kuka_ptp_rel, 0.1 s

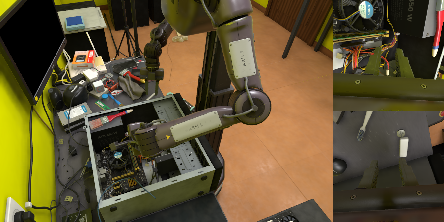R joints -46 21 -17 114 -18 -45 -26, 185 -103 105, 17 31 -94, -92 38 -4, 36. L joints -7 42 -16 91 -64 -9 82, 353 187 149, 8 -63 -78, -7 -78 62, 24. Torso joints 933. Base. Camera 425 773 901, -24 -65 -72, -94 35 0

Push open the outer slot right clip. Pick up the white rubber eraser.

R: PTP_REL {A1 1.07, A2 -1.34, A3 -1.71, A4 -3.41, A5 0.99, A6 1.79, A7 -0.60}
L: PTP_REL {A1 4.75, A2 -3.32, A3 -2.92, A4 -8.82, A5 -2.02, A6 3.26, A7 -2.93}
